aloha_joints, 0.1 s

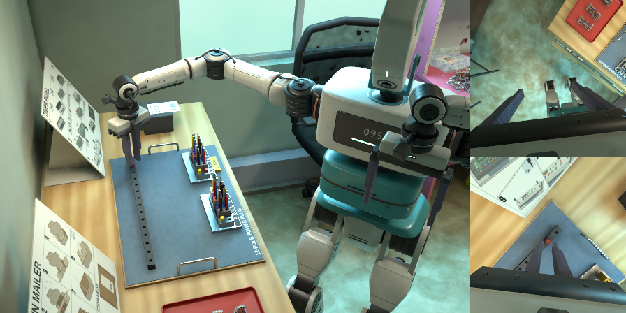R joints 77 101 -83 71 -86 85 -111, 259 -717 65, 0 0 -100, -99 16 0, 23. L joints 135 35 -98 106 -50 97 -109, 350 130 314, 0 0 -100, 0 -100 0, 128. Torso joints 311. Base. Camera 1253 233 1035, -71 -40 -58, -51 86 2
[2.361, 0.617, -1.718, 1.854, -0.867, 1.700, -1.905, 1.00, 1.340, 1.769, -1.449, 1.244, -1.497, 1.484, -1.939, 0.18, 0.311, 0.000, 0.000, 0.000]

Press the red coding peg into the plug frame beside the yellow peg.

[2.361, 0.617, -1.717, 1.854, -0.867, 1.700, -1.905, 1.00, 1.322, 1.762, -1.483, 1.243, -1.478, 1.437, -1.936, 0.18, 0.311, 0.000, 0.000, 0.000]
